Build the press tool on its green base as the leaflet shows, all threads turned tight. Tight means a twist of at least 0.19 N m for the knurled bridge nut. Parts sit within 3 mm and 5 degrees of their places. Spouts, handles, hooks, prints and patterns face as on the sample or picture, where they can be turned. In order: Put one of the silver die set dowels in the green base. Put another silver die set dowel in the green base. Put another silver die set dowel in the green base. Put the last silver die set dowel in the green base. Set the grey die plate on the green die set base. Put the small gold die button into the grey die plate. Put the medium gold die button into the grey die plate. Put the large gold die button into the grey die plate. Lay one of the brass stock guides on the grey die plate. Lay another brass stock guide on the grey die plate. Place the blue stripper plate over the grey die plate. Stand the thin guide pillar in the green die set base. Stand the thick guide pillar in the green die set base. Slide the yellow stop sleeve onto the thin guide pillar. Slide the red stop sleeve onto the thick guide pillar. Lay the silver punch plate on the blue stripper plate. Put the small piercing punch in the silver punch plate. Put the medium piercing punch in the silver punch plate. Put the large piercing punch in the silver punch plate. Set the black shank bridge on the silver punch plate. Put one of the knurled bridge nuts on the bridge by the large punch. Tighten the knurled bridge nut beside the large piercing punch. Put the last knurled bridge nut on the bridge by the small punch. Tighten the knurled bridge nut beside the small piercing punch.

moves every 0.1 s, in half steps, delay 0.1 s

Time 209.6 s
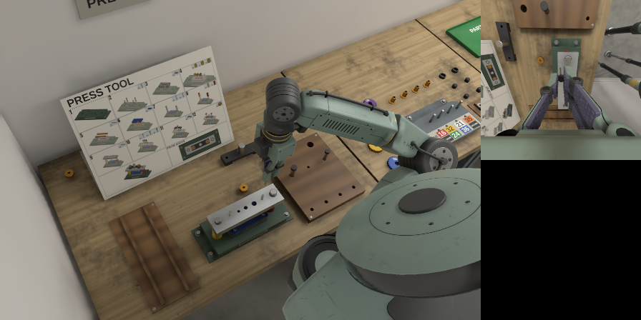C555 R531717393500600500552500415009e615688389

R440514443e442490536
R453532456
R474538475
R490534490
R498520499
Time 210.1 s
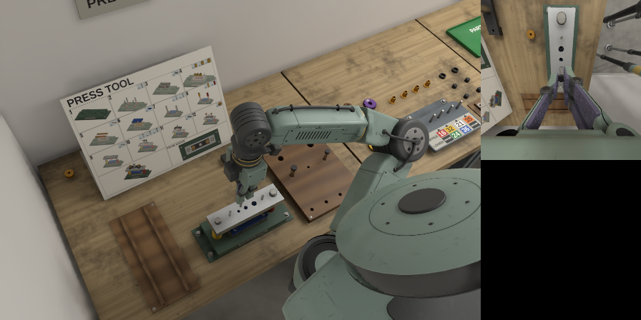C555 R516722380501600500552499415009e601686397

hold
hold
hold
R497500500
hold
R496502499
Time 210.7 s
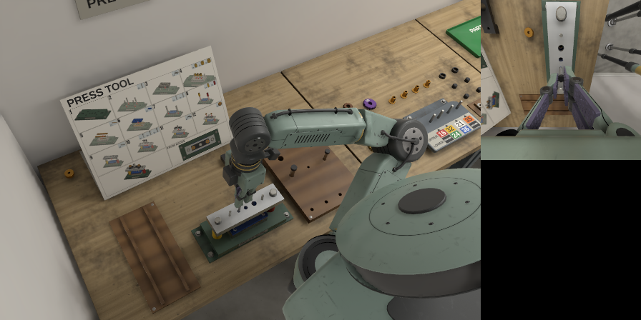C555 R516724379500600499552499415009e601687398

R498504499
R500508500
R500510500
R500512500
R500512500
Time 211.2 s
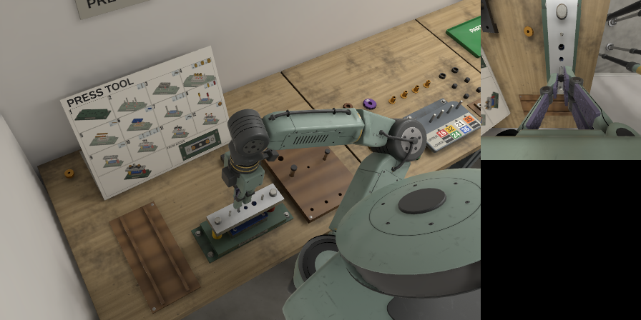C555 R516726379500600499552499415009e601687398

R500510500
hold
hold
hold
R500516500e504500498
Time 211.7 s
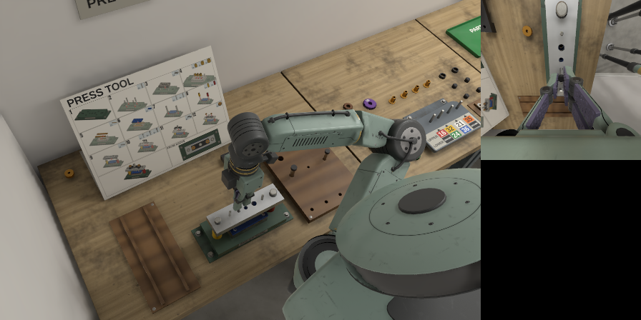C555 R516728379500600499552499415009e601688398

R500534500e506508502
R500546500e506516505
R500544500e505518506
R500532500e505512504
R500518500
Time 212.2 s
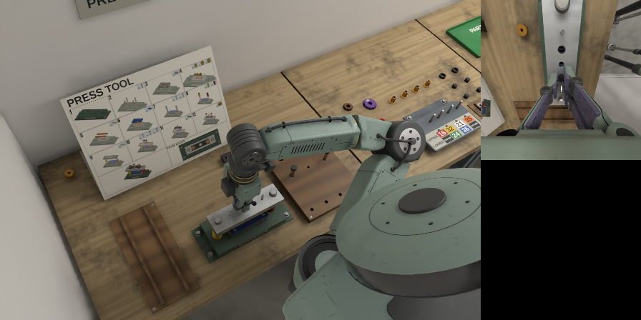C555 R516737379500600499552499415009e602691399

R501508498
hold
R500502500
hold
R500502500500500500510
R500502500500500500509
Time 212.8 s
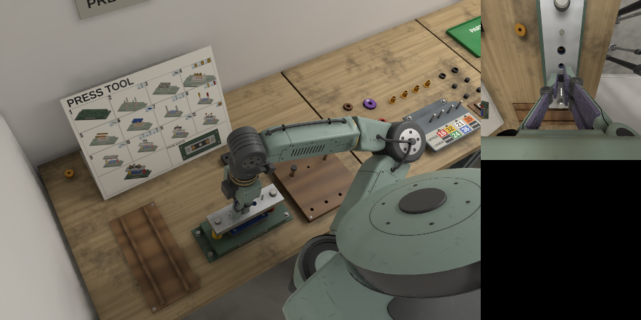C555 R516738379500600499552500415009e603692399

hold
hold
hold
hold
R500490500500500500511
R500478503
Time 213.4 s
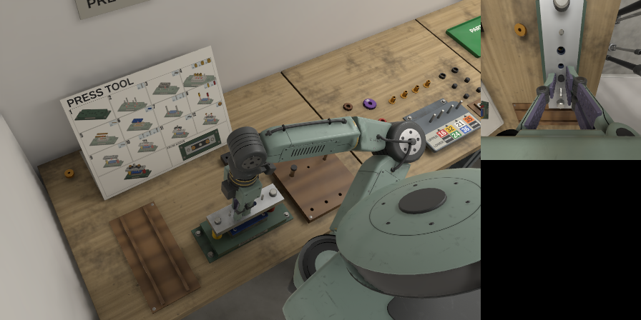C555 R516738379500600500552500415018e603692399

R511464511
R526458522
R550464544e544520479
R569478561e563530468
R582490571e576520448
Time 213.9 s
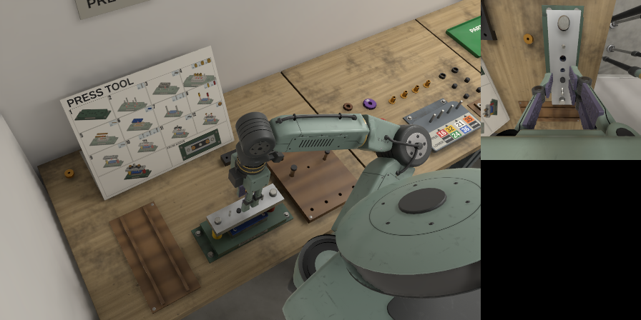C555 R519731383500600500552500415029e608693397

R583500572e573502432
R582506571e564502433
R582510571e553502438
R584514575e547504443
R585516573501500498500e539498444
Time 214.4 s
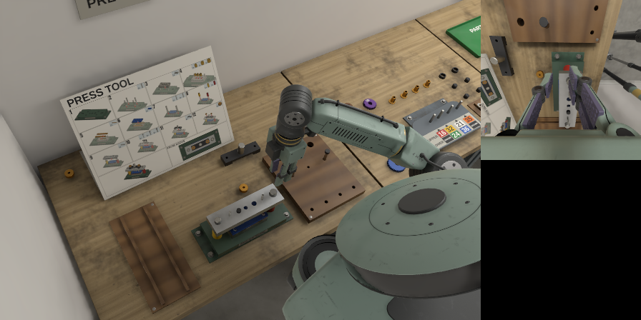C555 R543730403499600499552499415029e626697381

R583516572e531496450
R582518574e524508466
R584520575e518502471
R582524574e514496473
R580528570e511504483
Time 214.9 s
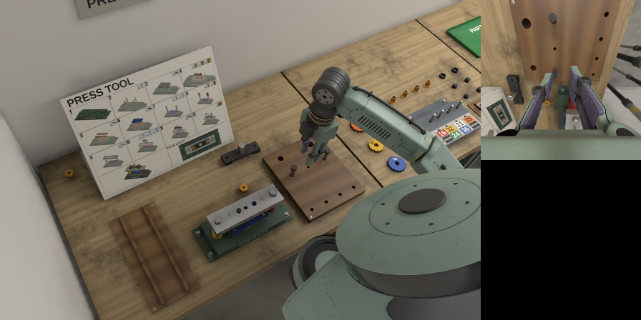C555 R563734420500600499552499415029e634698370

R572534564e511522496
R550536546e509526502
R531536529e506520502
R513522513
hold
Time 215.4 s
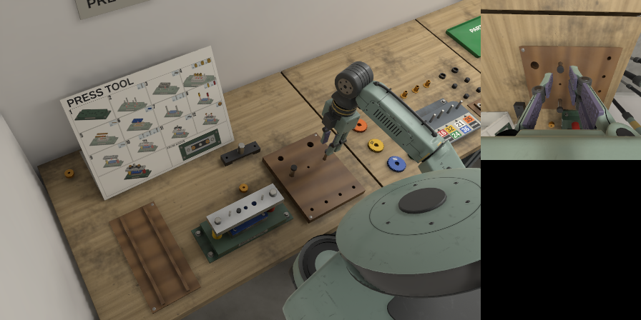C555 R581743436500600499552499415029e636702368

hold
hold
R500512500
R502526501
R502530501
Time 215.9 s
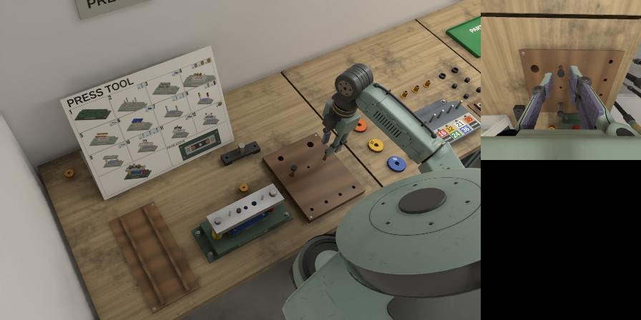C555 R581744436500600499552499415029e637703368

R500522500
R498512499
R500504500
hold
hold
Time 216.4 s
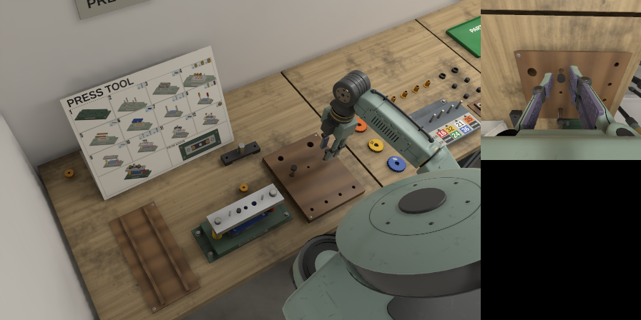C555 R581749437500600499552499415029e638706368

R500500500500500500471
hold
hold
hold
hold
hold
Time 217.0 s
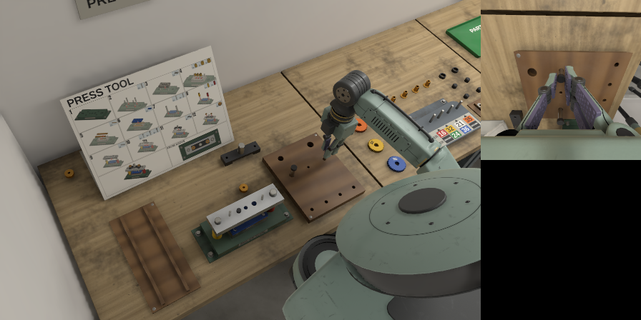C555 R581749437500600499552499415014e638706368

hold
hold
hold
hold
R500480500
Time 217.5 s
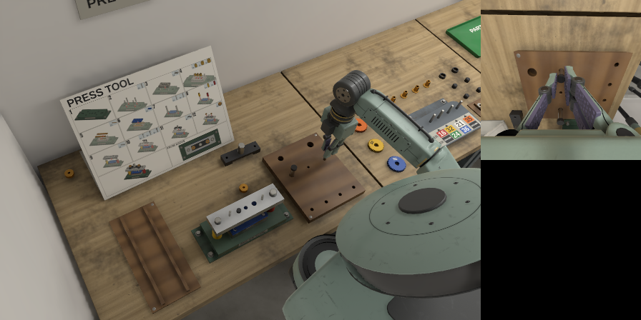C555 R581749437500600499552499415013e638706368

R498458499e493474499
R487440490e488462499
R474434478e488464499
R452434458e486462499
R434440441e484456498
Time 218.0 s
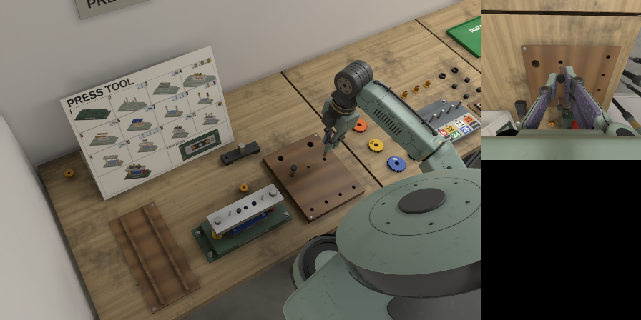C555 R579738434500600500552500415013e636700368

R425450434e482458501
R420456430e481472511
R418462429e479488527
R418464426e475496539
R418468426e468496544
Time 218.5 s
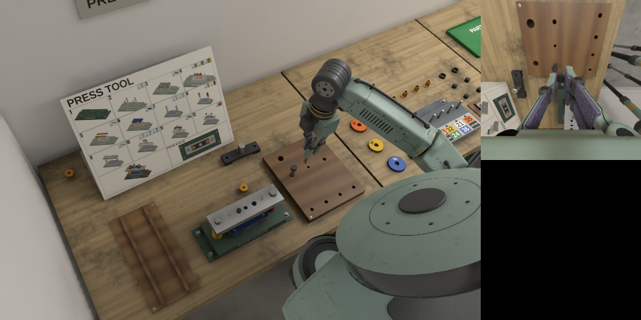C555 R559725417501600500552500415013e631691370

R416470425e460490548
R415472427e451490556
R415474427e443496567
R415482424e431500573
R416494425e429492562
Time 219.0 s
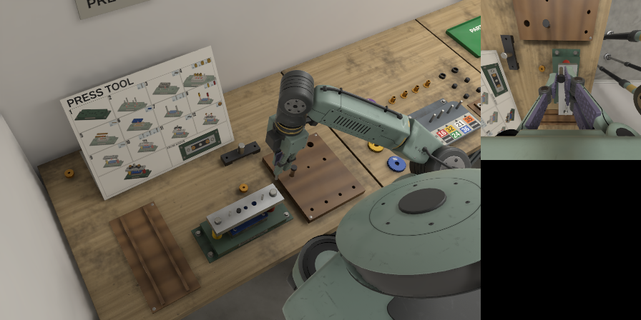C555 R539717399501600500552500415013e620688383

R425516434e436492549
R441532449e451498538
R465542470e474508523
R485538486e493512512
R497522498e502510504
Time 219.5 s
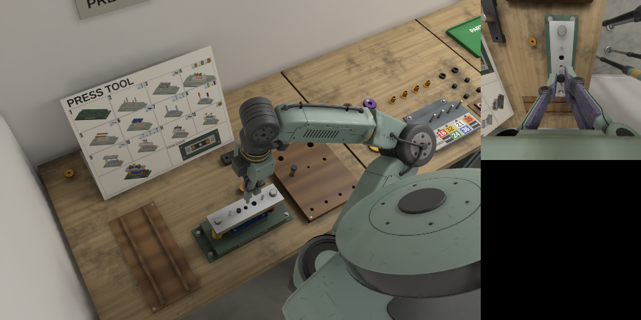C555 R520721382501600500552500415013e605687395

R500508500
hold
hold
hold
R500502500
R502506501
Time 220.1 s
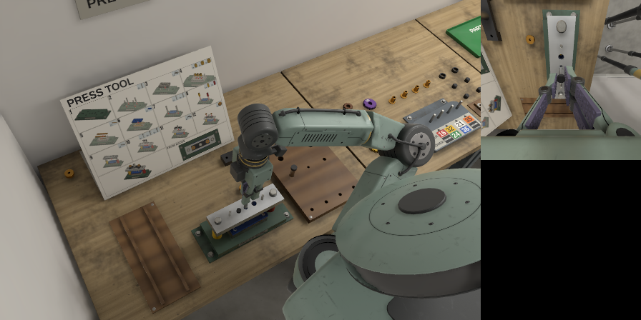C555 R520724382500600499552499415013e606688396

R503510500
R503510500
R500510500
R500512500
hold
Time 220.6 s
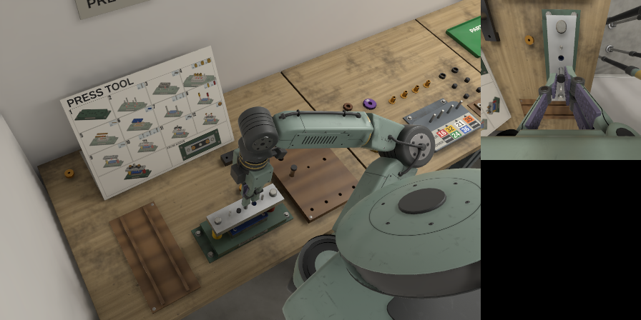C555 R520727382500600500552500415013e606690396

R500502500
hold
hold
R500516500
R500534500
R500544500e508514503
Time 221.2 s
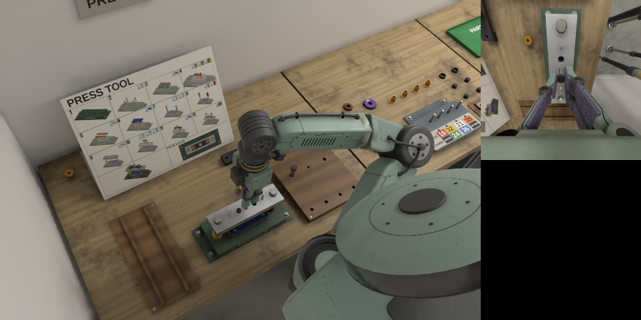C555 R520730382500600499552499415013e607691396

R500544500e506514502
R501534498e506512502
R500520500
hold
hold
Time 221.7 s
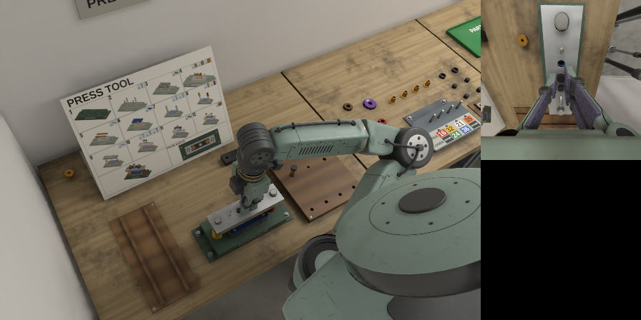C555 R520738382500600500552500415012e608694397

hold
R500502500500500500510
R500502500500500500509
hold
R500500500
R500500500
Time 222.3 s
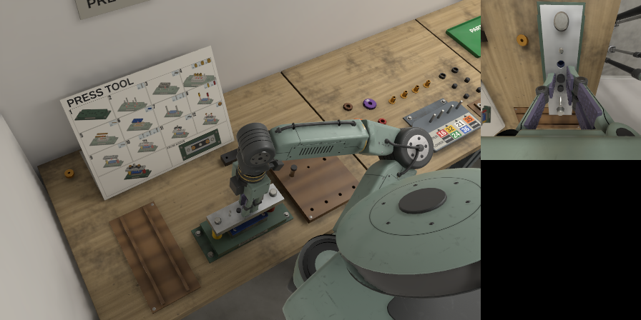C555 R520738382500600500552500415021e608694397

hold
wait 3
R500490500500500500511
R502478501
R505462506
R515454517
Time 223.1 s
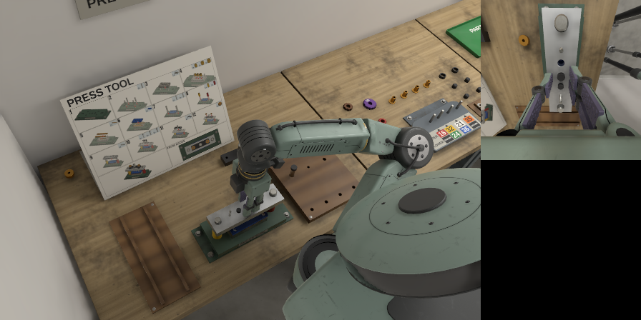C555 R521735382500600499552500415032e608694397

R532462537e523504483
R548474555e540516475
R560492567e556510457
R565506573e557510453
R565516573e550500448
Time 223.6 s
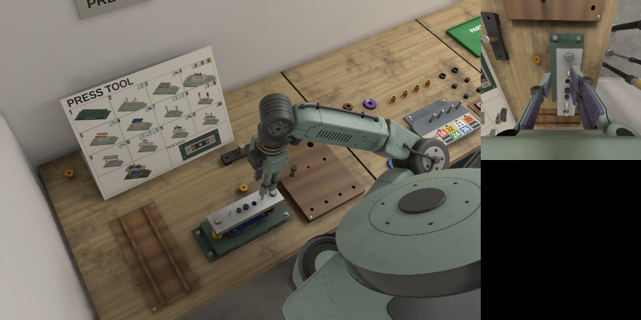C555 R530728393500600499552499415032e616696391

R565520573e544504453
R565524573501500498500e540496452
R563530569e531506463
R560538567e526520477
R550544556e522520482
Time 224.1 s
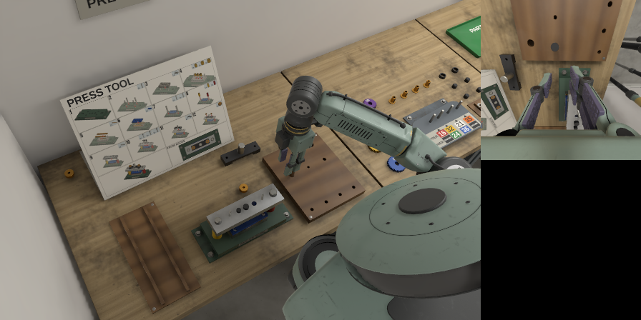C555 R547734412500600499552499415032e628697379

R533544539e514498478
R515538519e507494485
R505524506
hold
hold
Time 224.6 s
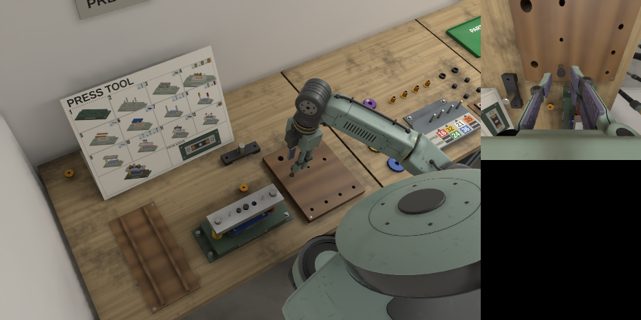C555 R555744421500600499552499415032e631699376

hold
R500512500
R502526501502500501500
R502528501
R502522501
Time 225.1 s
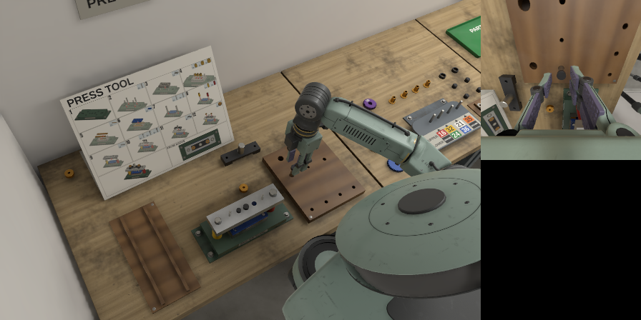C555 R555746421500600500552500415032e632701375

R501514498
hold
R500500500
hold
R499498502500500500468
hold
R500500500
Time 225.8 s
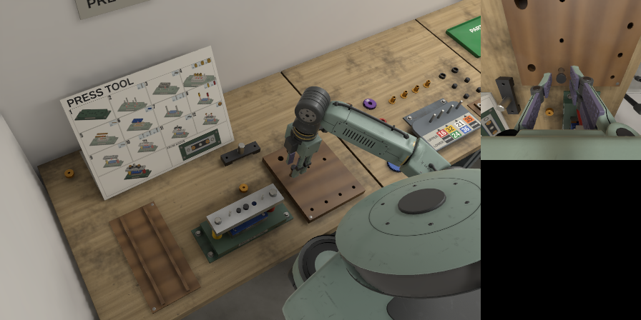C555 R556749421500600500552500415032e632703376

hold
hold
hold
hold
hold
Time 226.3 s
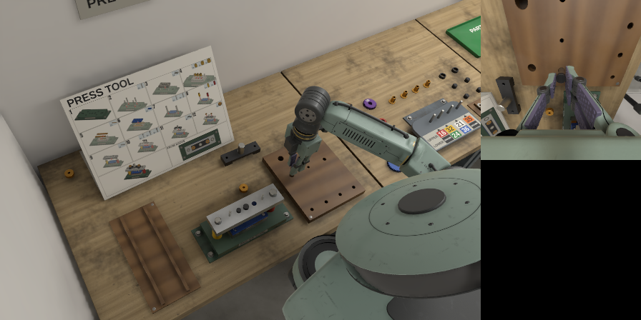C555 R556749421500600500552500415016e632703376

hold
hold
R500480500e498484496
R500458500
R495438494
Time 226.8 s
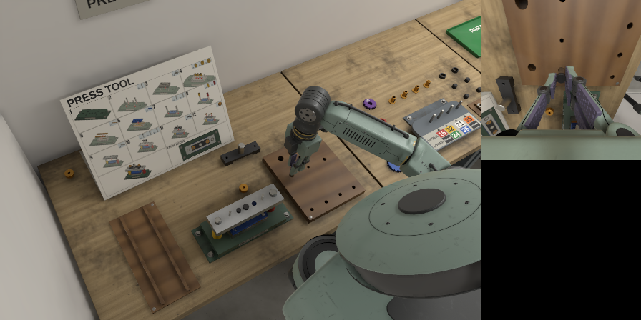C555 R556748421500600500552500415016e632702375

R486432482e487464497
R470426464e481454498
R455426447e476456504
R445432434e471470518
R440440428e468482531
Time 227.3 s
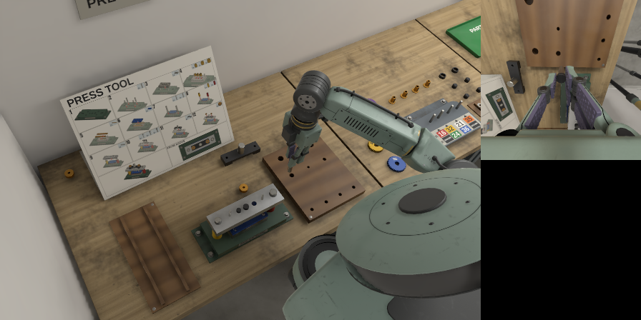C555 R550730414500600501552501415016e628692375

R436448425e460492545
R436452425e454496553
R436464425e446502560
R438478427e443500557
R453508443e459502539
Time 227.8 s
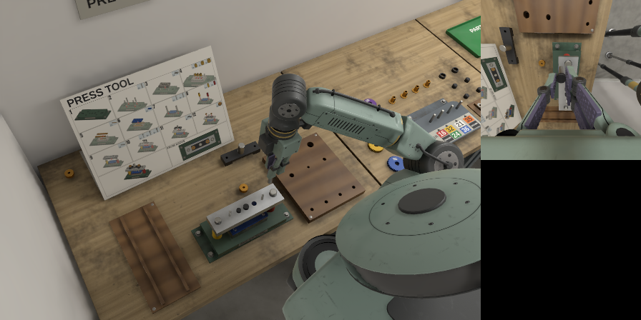C555 R533716394500600501552501415016e617688386

R467534461e478504521
R482544478e494510511
R492538491e502514507
R498522499e505510504
hold
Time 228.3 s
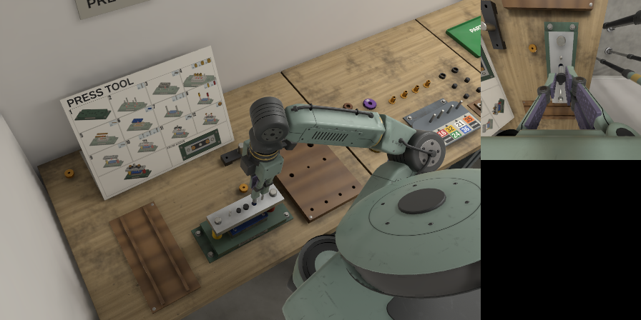C555 R526722385500600500552500415016e611690392

hold
hold
R500502500
R502504501
R502506501
R502510501
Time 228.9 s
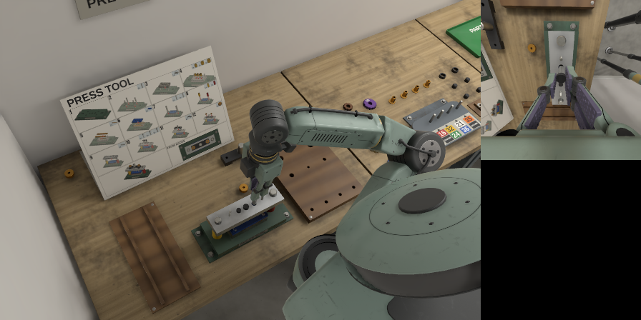C555 R526724385500600500552500415016e612690392

R500512500
R500512500
R500508500
hold
hold
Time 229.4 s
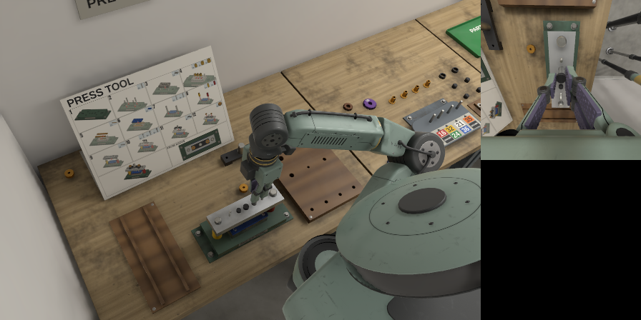C555 R526727385500600500552500415016e612692393

R500518500
R500536500
R500546500e508518503
R500544500e507514501
R500534500
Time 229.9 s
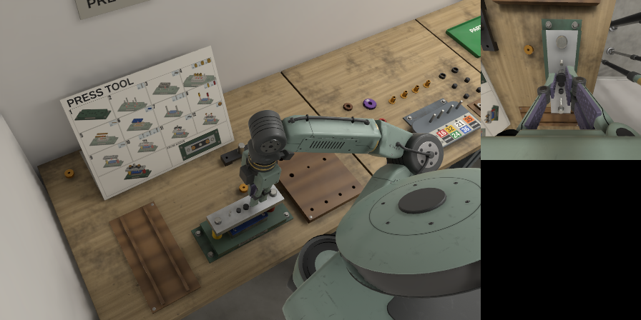C555 R526733385500600500552500415016e613695394

R500520500
R500508500
hold
hold
R500500500
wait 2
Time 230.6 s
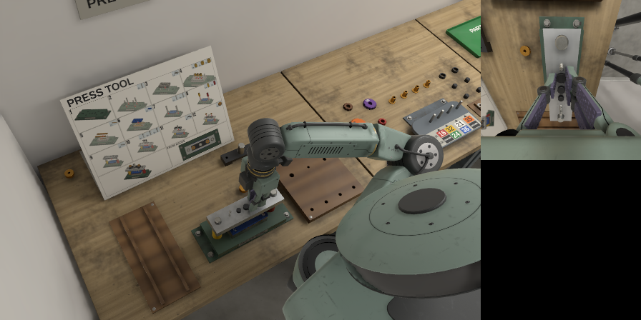C555 R526738385500600500552500415016e614696394

hold
R500500500500500500510
R500500500500500500508
hold
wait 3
R500492500500500500524
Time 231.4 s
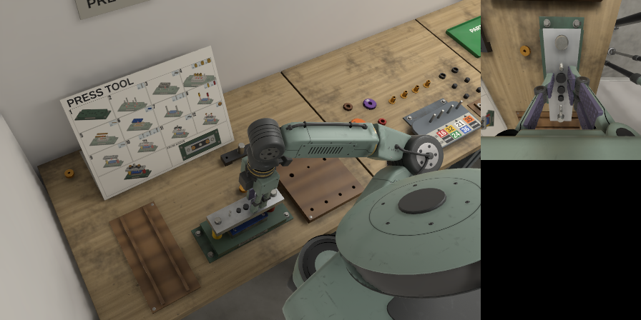C555 R526738385500600500552500415024e614696394

R499482502
R498464509
R497454523
R494462551e489490504
R490480575e486500512
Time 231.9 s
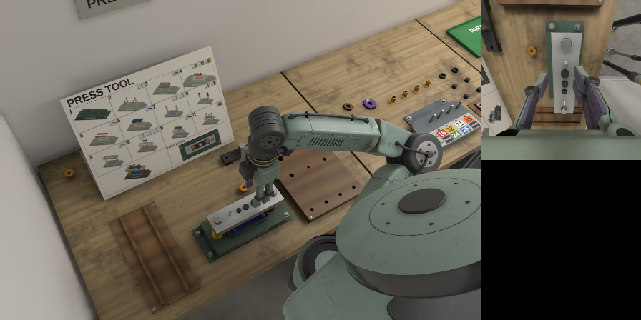C555 R525730389500600500552500415048e612694394

R486502593e485512519
R487520599e482520524
R486530603e480524525
R486534600502502501500e479524524
R486538600e477516520
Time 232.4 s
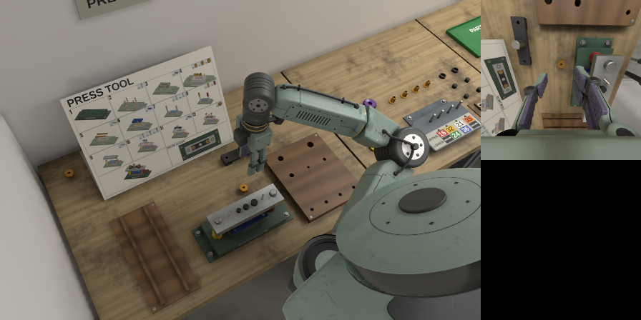C555 R522732411500600499552499415048e607698399

R485540597e479496511
R489544593e476494512
R488548584503502500500e475512519
R492546559e484524518
R494540534e493516509
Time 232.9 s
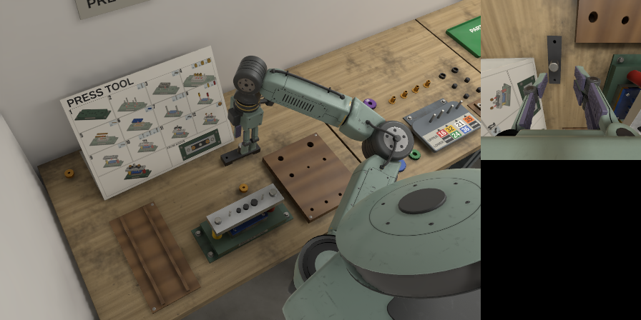C555 R518744438500600499551499414048e601700404

R499522514e498506503
Re502506501
R500502500
hold
R500504500500500500496
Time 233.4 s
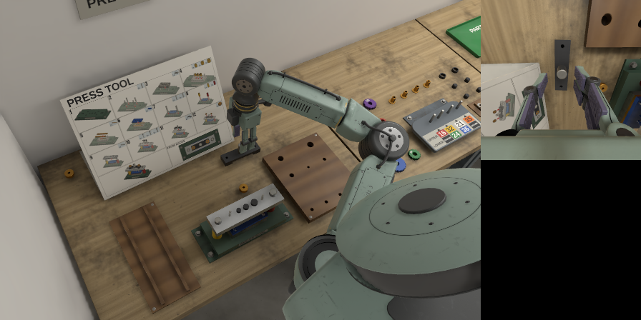C555 R518748441500600500551500414048e600703405

R501516498
R504534498
R503544500500502500500
R500546500e507516501
R500546500
